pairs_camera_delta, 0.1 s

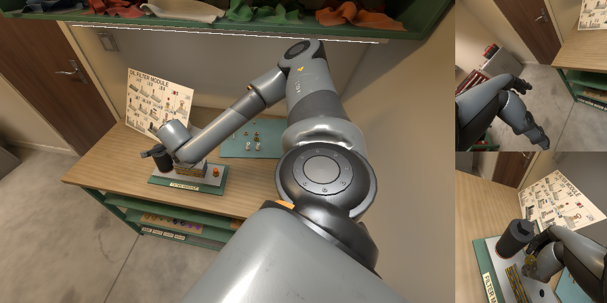R -199 19 662, 0 67 75, -40 -68 61, 23, tips 17 27 123, 25 66 125, 6 66 125, -13 40 66. L -548 212 307, 0 67 74, 74 50 -45, 96, tips 17 13 122, 29 -106 123, 6 -107 125, -18 -107 121. Base. Head -48 48. Camera 624, 0 -67 -74

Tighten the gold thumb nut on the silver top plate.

R: position x=-1 y=-1 z=+1 rotation rx=+0.0 ry=+1.0 rz=+1.1 grip=-18 thumb thumb_x=+0 thumb_y=+4 thumb_z=+1 index index_x=-1 index_y=-5 index_z=+0 middle middle_x=+0 middle_y=-5 middle_z=+0 ring ring_x=+0 ring_y=+0 ring_z=+1 | L: position x=-1 y=+0 z=+0 | base forward=+0 left=+0 turn_left=+0.0
